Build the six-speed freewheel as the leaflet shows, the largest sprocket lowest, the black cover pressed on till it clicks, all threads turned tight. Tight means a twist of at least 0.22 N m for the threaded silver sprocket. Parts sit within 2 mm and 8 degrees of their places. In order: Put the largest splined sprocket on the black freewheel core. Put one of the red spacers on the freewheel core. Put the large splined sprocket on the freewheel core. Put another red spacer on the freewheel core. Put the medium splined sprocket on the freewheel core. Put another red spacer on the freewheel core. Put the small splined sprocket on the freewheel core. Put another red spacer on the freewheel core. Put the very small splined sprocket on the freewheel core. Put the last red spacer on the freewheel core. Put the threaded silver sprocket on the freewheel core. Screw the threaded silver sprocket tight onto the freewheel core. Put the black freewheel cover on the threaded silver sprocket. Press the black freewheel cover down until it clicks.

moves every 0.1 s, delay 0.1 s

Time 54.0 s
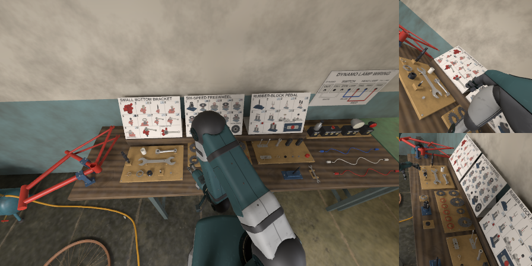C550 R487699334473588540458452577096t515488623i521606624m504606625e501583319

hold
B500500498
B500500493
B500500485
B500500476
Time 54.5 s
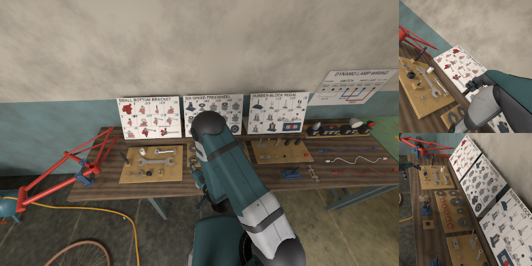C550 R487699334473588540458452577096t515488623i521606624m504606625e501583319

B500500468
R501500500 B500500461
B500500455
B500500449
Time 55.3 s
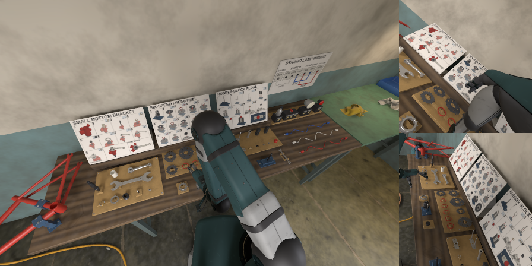C550 R488699334474588540459452578096t515488623i521606624m504606625e499583318

B500500424
R500500500500500500500 B500500421
B500500419
B500500416
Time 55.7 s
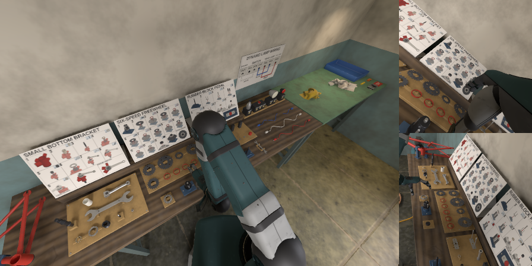C550 R488699334474588540459452578096t515488623i521606624m504606625e499583318

R501499500 B500500415
B500500415
B500500415
B500500416
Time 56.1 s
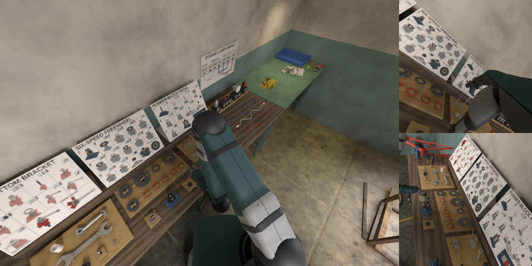C550 R488699334474588540459452578096t515488623i521606624m504606625e499583318

B500500419
B500500421
B500500424
B500500428
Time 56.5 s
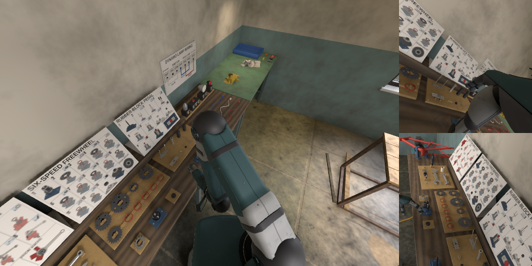C550 R488699334474588540459452578096t515488623i521606624m504606625e499583318

B500500433
B500500438
B500500444
R500500500 B500500450
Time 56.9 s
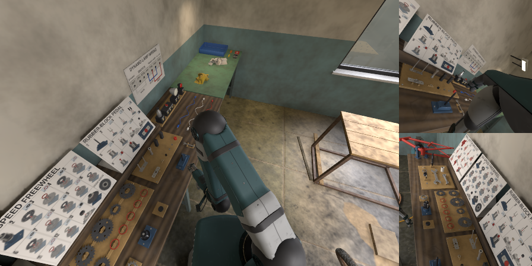C550 R488699334474588540459452578096t515488623i521606624m504606625e500583318

B500500456
R500500499 B500500463
B500500470
B500500478
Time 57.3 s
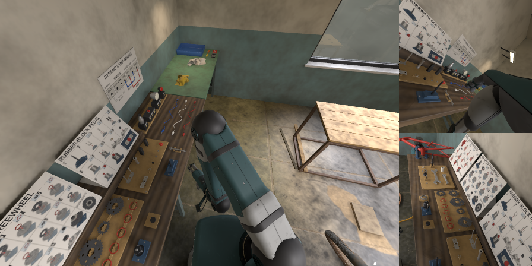C550 R488699334474588540459452578096t515488623i521606624m504606625e500583318

R499500500 B500500486
hold
R499500500500500500500 B506500499
R500500500 B518500500
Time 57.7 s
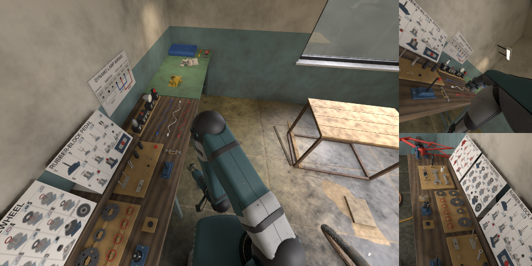C550 R487699334473588540458452577096t515488623i521606624m504606625e501583319

B532500500
B545500500
B554500500
B559500500
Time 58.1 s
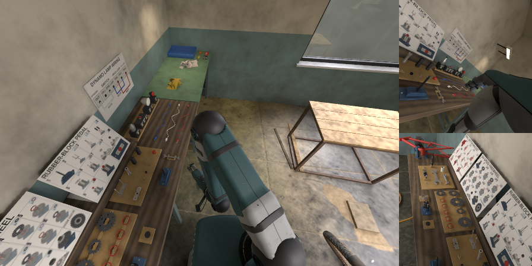C550 R487699334473588540459452577096t515488623i521606624m504606625e501583316

B560500500
B556500500
B549500500
B539500500
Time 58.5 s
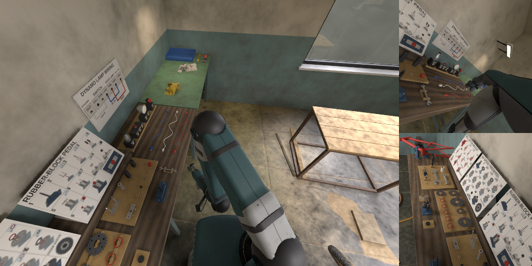C550 R487699334473588540459453578096t515488623i521606624m504606625e501583315

B525500500
B511500501
B502500505
B499500513
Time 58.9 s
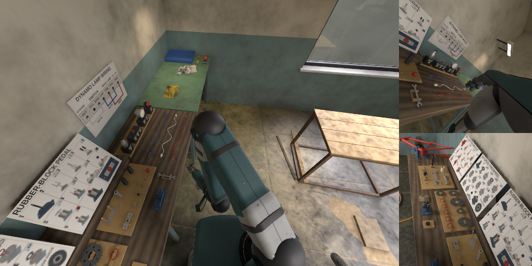C550 R487699334473588540459453578096t515488623i521606624m504606625e501583318

B499500523
B500500532
R500500500 B500500541
B500500549
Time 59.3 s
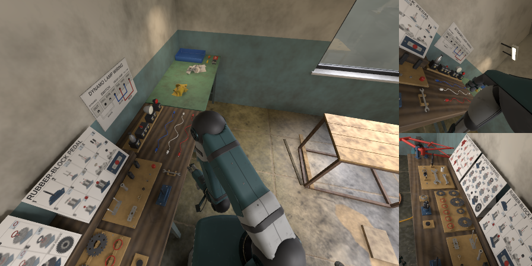C550 R487699334473588540459452578096t515488623i521606624m504606625e501583319

R499500499 B500500556
B500500563
B500500569
R500499499500500500500 B500500574
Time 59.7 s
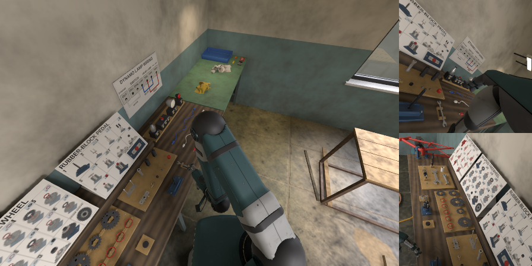C550 R487699334473588540458452577096t515488623i521606624m504606625e503583320

B500500577
B500500580
R500500500 B500500582
B500500583
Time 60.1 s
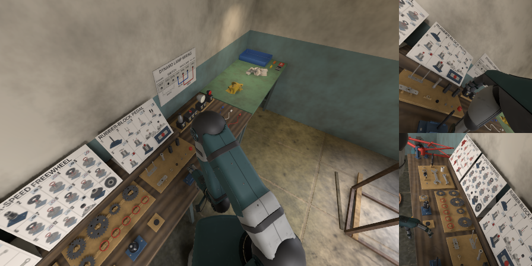C550 R487699334473588540458452577096t515488623i521606624m504606625e501583319

B500500582
B500500580
B500500578
B500500575
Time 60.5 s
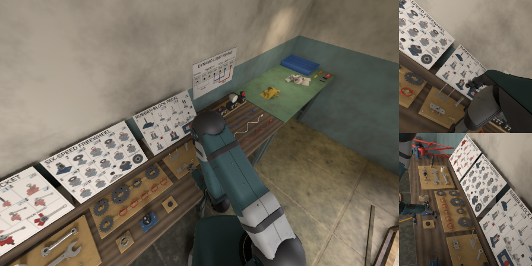C550 R487699334473588540458452577096t515488623i521606624m504606625e504583320

B500500569
B500500563
B500500556
B500500549
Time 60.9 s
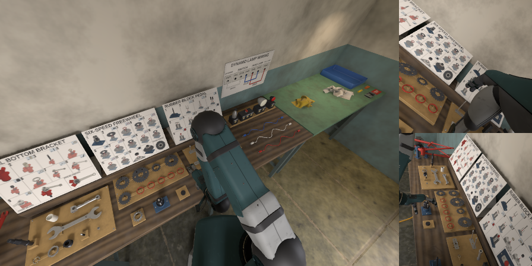C550 R487699334473588540458452577096t515488623i521606624m504606625e503583320

B500500541
B500500532
R501500500 B500500523
B500500514
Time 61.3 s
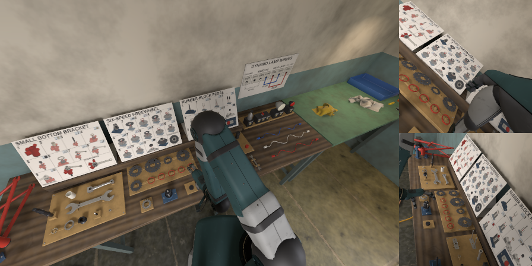C550 R487699334473588540458452577096t515488623i521606624m504606625e501583319

R501500501
hold
hold
hold
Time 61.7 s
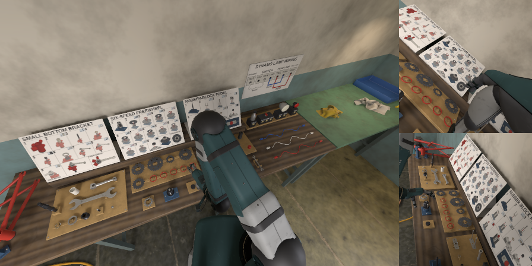C550 R487699334473588540459452578096t515488623i521606624m504606625e501583319

R492503509499499499500t500502501i500498501m500498500
R484505518498499498500t500512501i500488501m500488500
R481506522497498498500t500511501
R480503521497498498500t500506500i500495500m500489500
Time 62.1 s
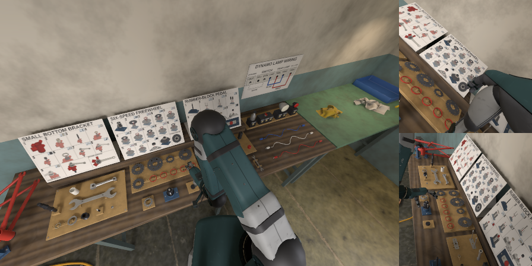C550 R483700339474589538457455578088t515495624i521598626m504599625e501581318

R477486517495497497500t500504500i500497500m500495500
R474467513493496495500t500505500i500497500m500499500
R474457506493495494500t500513501i500491501m500498500
R476454500492494494500t500504500i500499500
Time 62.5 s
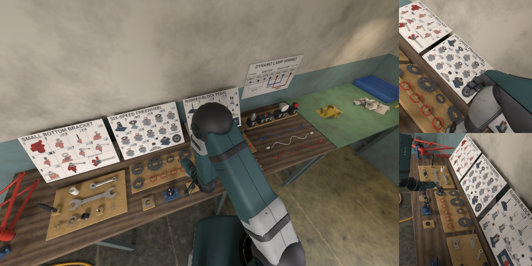C550 R473693346478593529451464579075t515502624i521592626m504593625e502569310

R479453494492494493500t500498500m500499500
R480453489491494493500
R478456491491494493500
R473458496491494492500
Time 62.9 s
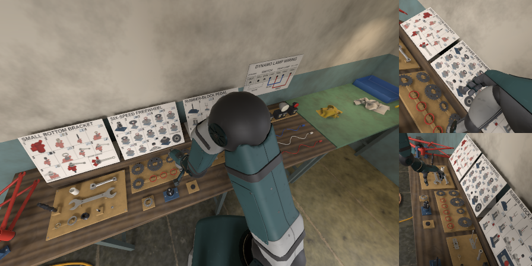C550 R464673342486598516441478578073t515503625i521591626m504591625e511548291

R469460500491494492500
R468461502492494492500
R472466500493494493500
R478472499495496495500
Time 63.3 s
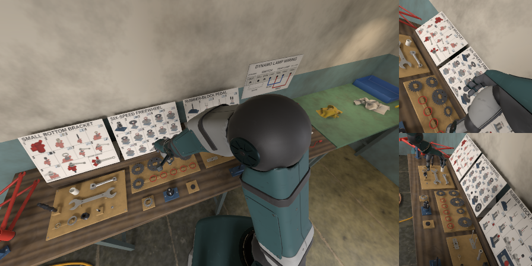C550 R452656342496600504433494574074t515502625i521592626m504591625e517540279

R487484499497498497500
hold
R499500499
hold
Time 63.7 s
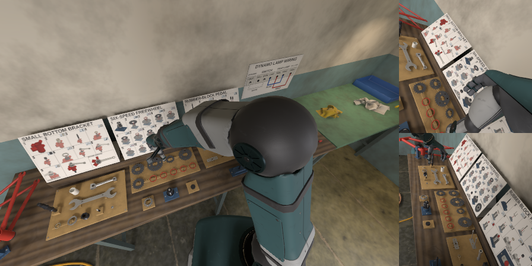C550 R448650342500600500430500572074t515502625i521592626m504591625e517540276

hold
R500503500
R500508500e500508500
R500514500e501515499
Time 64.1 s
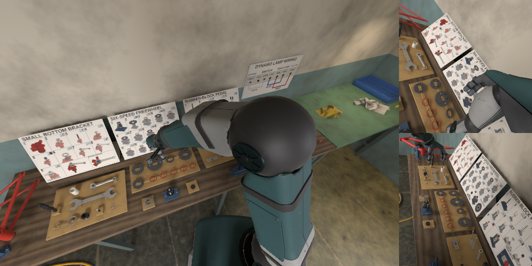C550 R448651342500600500430500572074t515502625i521592626m504591625e516539277

R500519499e501520499
R500522500e499521501
R500525500e498522502
R500525500e498522502
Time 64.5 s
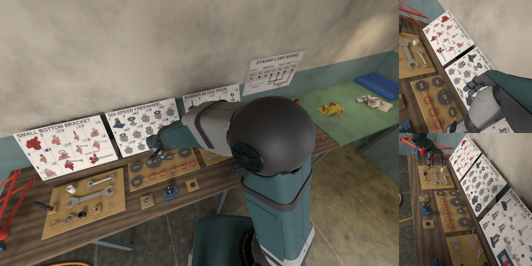C550 R448652342500600500430500572074t515502625i521592626m504591625e516539277

R500522500e499521501
R501520500e500520500
R501519500e501520500
R500520500e500521500
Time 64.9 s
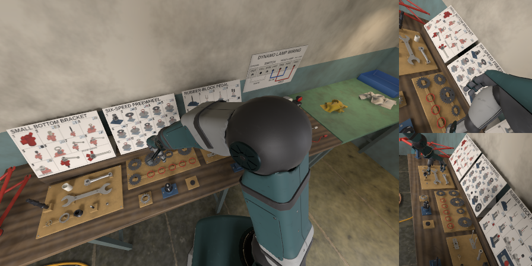C550 R448652342500600500430500572074t515502625i521592626m504591625e516539277

R500520500e500521500
R500521500e500521500
R500521500e500521500
R500521500e500521500
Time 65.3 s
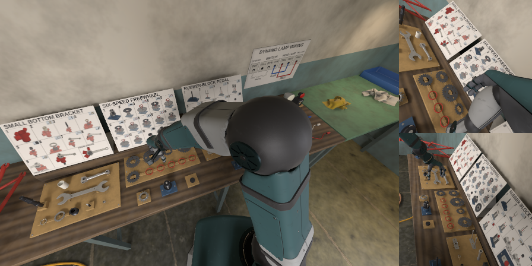C550 R448652342500600500430500572074t515502625i521592626m504591625e516539277

R500521500e500521500
R500520500e500521499
R500520500e500521499
R500520500e500521499
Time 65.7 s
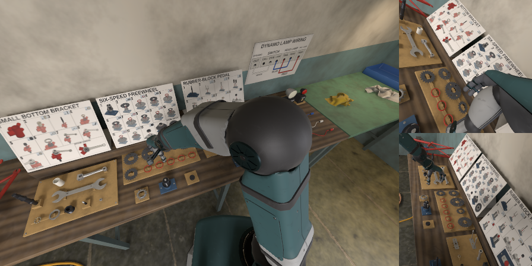C550 R448652342500600500430500572074t515502625i521592626m504591625e516540277

R500522500e500521500
R500521500e500521500
R500518499e501520499
R501514499e503518497
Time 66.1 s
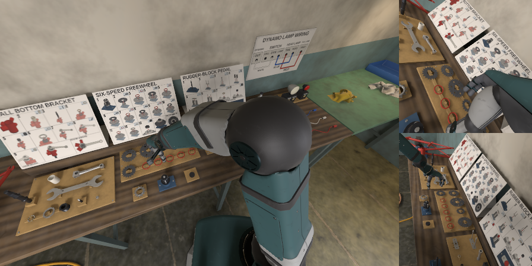C550 R448652342500600500430500572074t515502625i521592626m504591625e516539277

R501509500e503513497
hold
hold
hold
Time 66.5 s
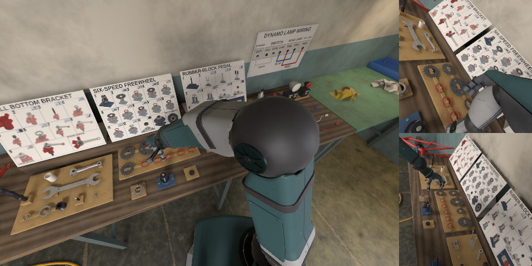C550 R448650342500600500430500572074t515502625i521592626m504591625e517539276

hold
hold
R492509508502496497500
R484518516504491495500
R477526523506488493500
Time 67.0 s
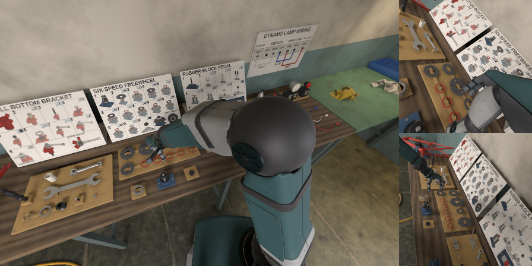C550 R445653344503600502427501569074t515502625i521592626m504591625e512542281

R475528525507486493500
R474529526508485493500
R474529527508485493500
R474531528509485494500
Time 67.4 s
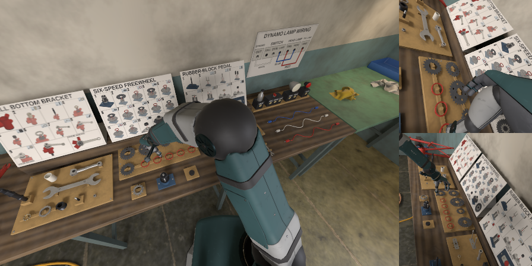C550 R437663354511599511416503555074t515502625i521592626m504591625e504550289

R475531528509486495500
R477533527508489496500
R480534526506493498500
R486530522
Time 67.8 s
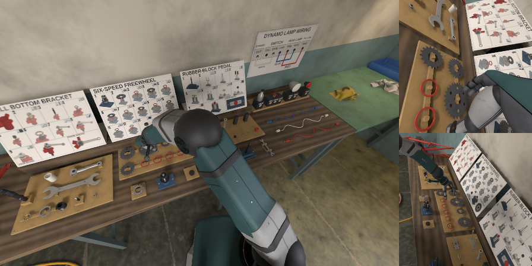C550 R426676366516595525407506537074t515502625i521592626m504591625e493565299

R491523517
R495517511
R497513507
R499507504
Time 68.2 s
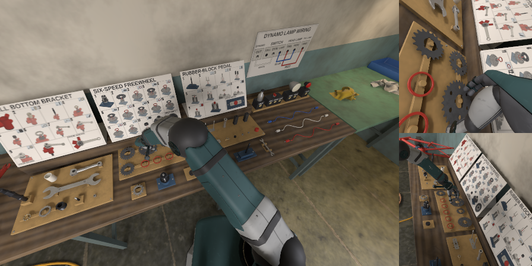C550 R421688374516595528407505536074t515502625i521592626m504591625e488578305

R500502502500500500500
hold
hold
Ri500504500m500508500
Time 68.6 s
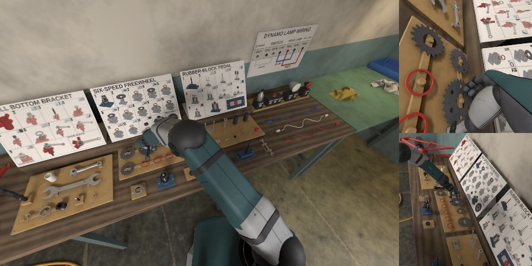C550 R421689375516595528407505536074t515502625i521592626m504591625e488579306

Ri501513498m500516499
Ri502516496m500516498
Ri502516495m500516497
Ri502515494m500516496
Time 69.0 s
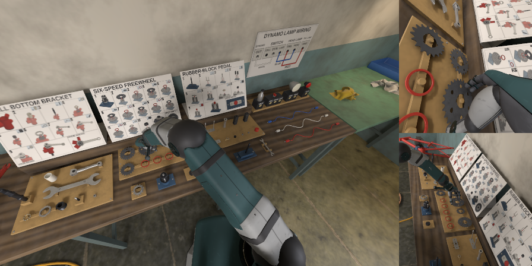C550 R421689375516595528407505536089t515502625i522605623m504607624e488579306

Ri502515493m500513497
Ri501515492m500510497
Ri501513492m500507499
Ri501512492m500506499
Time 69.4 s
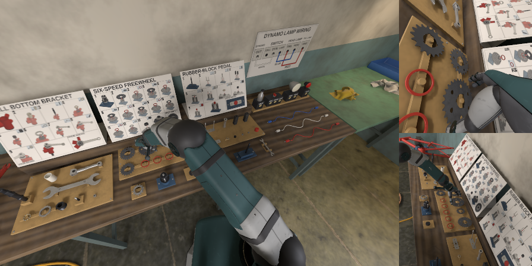C550 R421689375516595528407505536096t515502625i524624614m504623620e488579306

Ri501509493m500505499
Ri501508493m500505498
Ri501506495
R500500500i501504495
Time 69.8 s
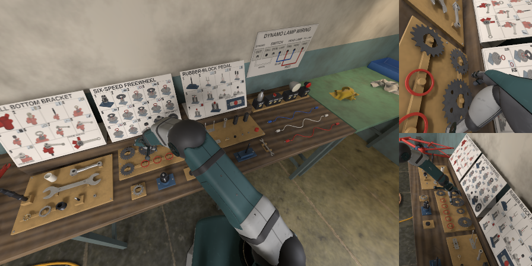C550 R421689375516595528407505536096t515502625i526637604m504631619e488579306

R499505502i500503497
R498510505i500504496
R498512505
R499510503i500502498
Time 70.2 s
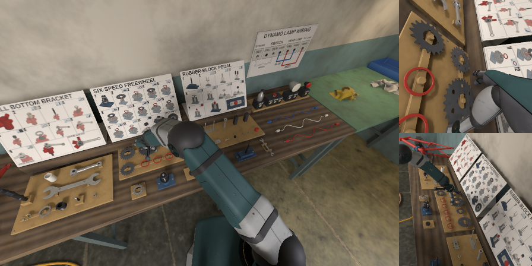C550 R421692376516595528407506536096t515502625i526640601m504631618e487581307

R500508501500500501500
R500506500
R500504500
R500501500500500500500
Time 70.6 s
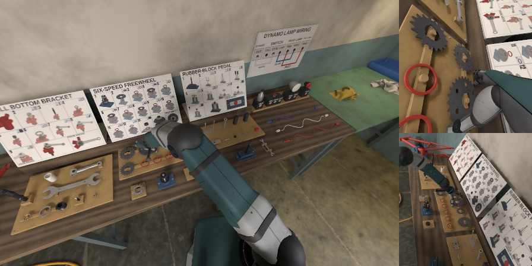C550 R420695377516595528407505536096t515501624i526641600m504631618e486584308

R500500500
hold
Rm500491504
Rm500486506
hold
Rm500488504
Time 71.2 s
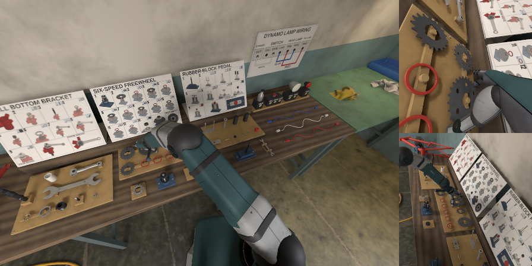C550 R420695377516595528407505536096t515501624i526641600m504625621e486584308

Rm501485504
Rm501483504
Rm502483504
Rm502483504
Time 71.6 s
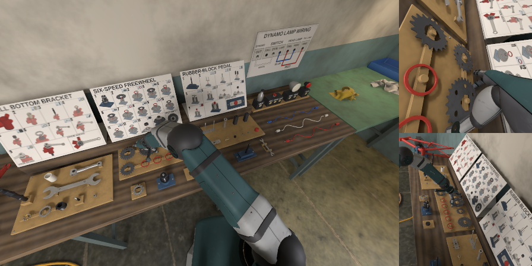C550 R420695377516595528407505536096t516497624i526641600m504618623e486584308

Rm502483504
hold
hold
R501500500
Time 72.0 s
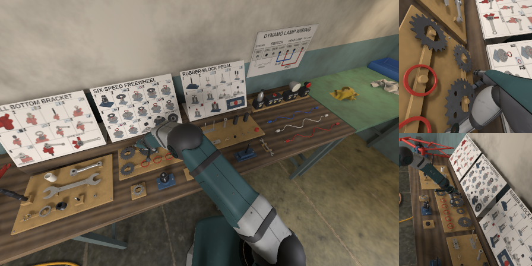C550 R420695377515595529407504536096t516495623i526641600m504616624e486584308

R501497501
R500494501
R498492501
R498493501
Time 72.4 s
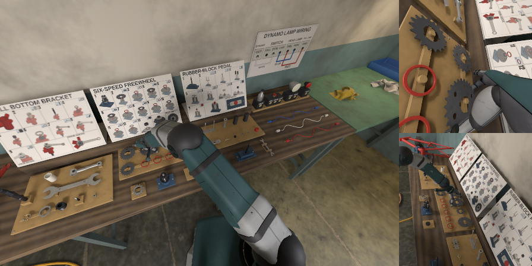C550 R420694377516595528407505536096t516493622i526641600m505613625e486583307

hold
hold
hold
R500494499
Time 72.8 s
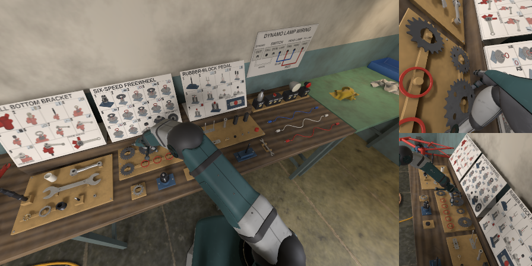C550 R420692377516595528407505536096t516492622i526641600m505613625e486583307

R501489498
R504486494
R508484489501499500500
R512478482
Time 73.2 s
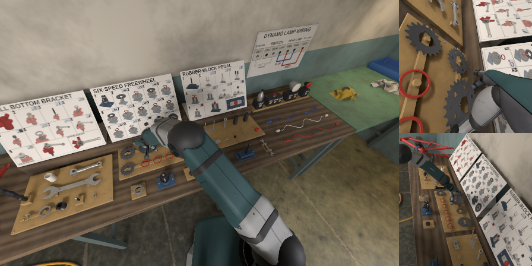C550 R420689376516595528407505536096t516492622i526641600m505613625e487579306

R516474476501498500500
R519472470
R522473466500498500500
R525481462500497499500
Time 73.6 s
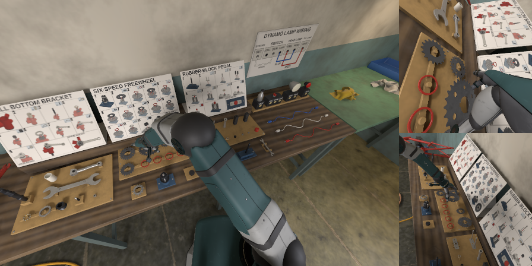C550 R427677364514594530406504533096t516492622i526641600m505613625e495562297

R528490458500497499500
R528497457500497499500
R528501457500497500500
R527503458500497500500
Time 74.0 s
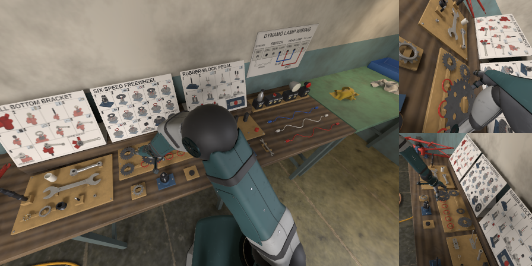C550 R437673349513594532405504529096t516492622i526641600m505613625e500553289

R526503461500496499500
R521503468500497499500
R516502475500498500500
R512501482500498500500
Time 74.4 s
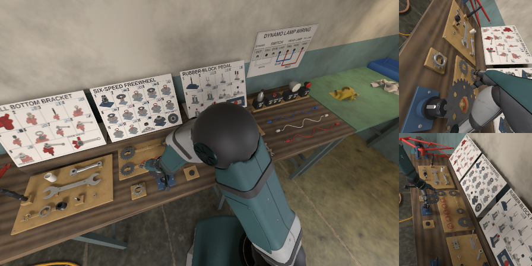C550 R449674332512593534403503525096t516492622i526641600m505613625e505546282

R508501487
R504501493
R502500498
hold
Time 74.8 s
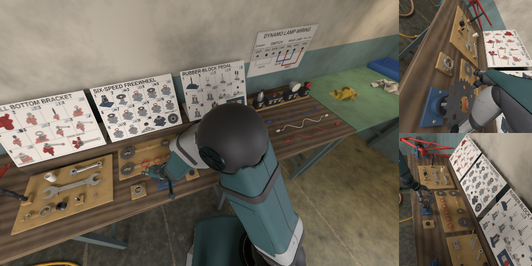C550 R452675327511593534403503523096t516492622i526641600m505613625e506545280

hold
R500504500500499499500
R500508500
R500509500501499500500
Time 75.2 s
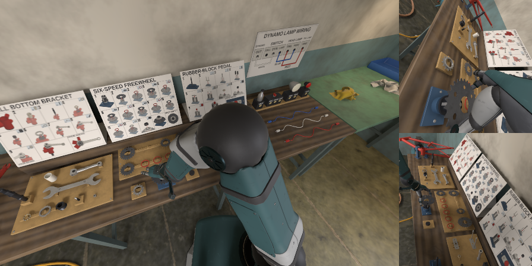C550 R452675327512593534403504523096t516492622i526641600m505613625e506545281

R500507500501499500500
R500505500
R500504500
hold
